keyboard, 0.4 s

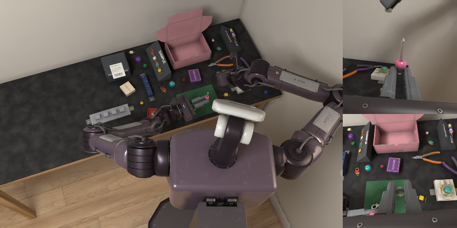R 238 1261 823, -25 74 62, 93 0 37, 14. L 177 1379 760, 91 -4 42, 42 0 -91, 11. Base. Camera 1521, 2 90 45, 100 -2 0

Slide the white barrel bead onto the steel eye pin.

R> a36 f19 s55 q3 x4 L> x11
